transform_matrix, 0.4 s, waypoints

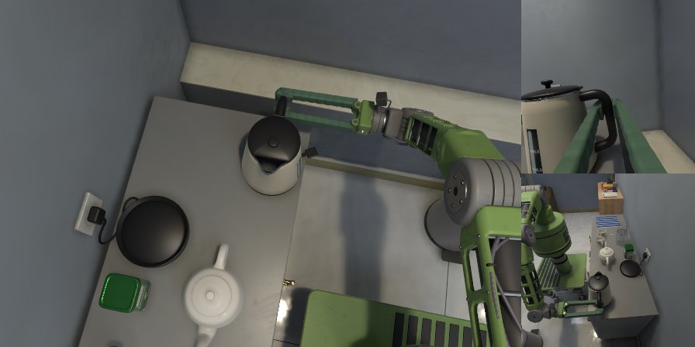R 476 -651 959, 100 0 -3, 0 -100 2, 20. Camera 441 -187 1900, 5 -28 -96, -98 -20 1
matrix: 0.033 0.004 0.999 0.476 0.019 -1.000 0.004 -0.651 0.999 0.019 -0.033 0.959; gripper: 0.020

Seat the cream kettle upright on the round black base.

matrix: 0.033 0.005 0.999 0.485 0.002 -1.000 0.005 -0.642 0.999 0.001 -0.033 0.991; gripper: 0.000
